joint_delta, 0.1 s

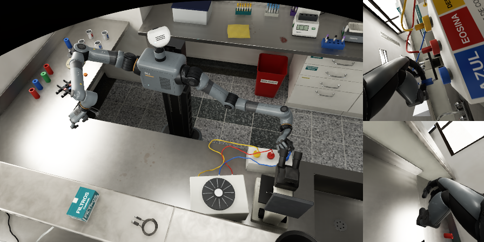R joints 115 86 -105 104 -109 86 -114, 555 -334 295, -10 -28 -95, 84 -54 7, 15, tips 17 24 108, 26 68 109, 6 44 75, -13 40 67. L joints -5 50 78 61 93 -74 -138, 317 865 191, 69 66 -28, -72 66 -21, 2, tips 16 -32 107, 25 -57 109, 6 -45 63, -14 -43 56. Torso joints 742. Base. Camera 1135 611 1520, -52 -25 -82, -34 94 -7

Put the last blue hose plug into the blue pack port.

R500499500500500500500501t500500500i500500501m500500499r500500500 L510493500485506501496498t503493497i499507495m500500501r500501501
